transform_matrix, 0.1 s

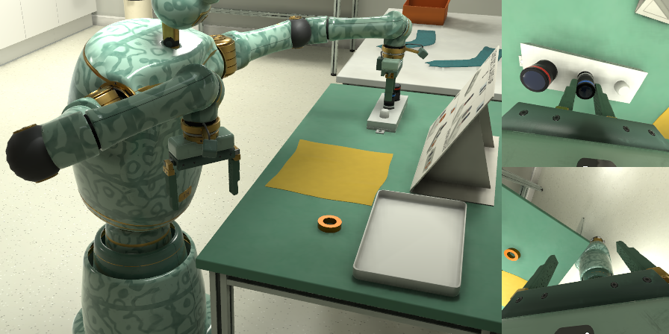R 418 -320 170, 1 1 -100, -58 -81 -1, 110. L 503 630 69, 1 -2 -100, 12 -99 2, 30. Base. Camera 981 -1229 756, -41 80 -44, 89 45 0
right matrix: 0.814 -0.581 0.009 0.418 -0.581 -0.814 0.005 -0.320 0.005 -0.010 -1.000 0.170; gripper: 0.110
left matrix: 0.993 0.119 0.006 0.503 0.120 -0.993 -0.015 0.630 0.004 0.016 -1.000 0.069; gripper: 0.030
base: 0.000 0.000 0.000

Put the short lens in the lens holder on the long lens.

left matrix: 0.993 0.120 0.007 0.503 0.120 -0.993 -0.016 0.630 0.005 0.016 -1.000 0.055; gripper: 0.000
